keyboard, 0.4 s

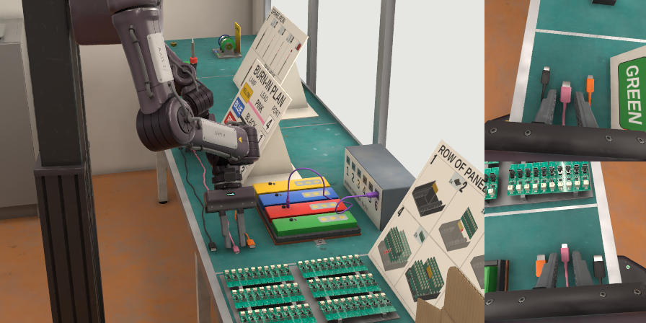R -25 902 1582, 12 85 -52, -98 0 -22, 22. L -148 902 2136, -12 85 51, 98 0 22, 28. Base. Camera 917, 0 41 91, 100 1 0

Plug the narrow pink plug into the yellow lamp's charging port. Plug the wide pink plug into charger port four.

R> x22 L> x28
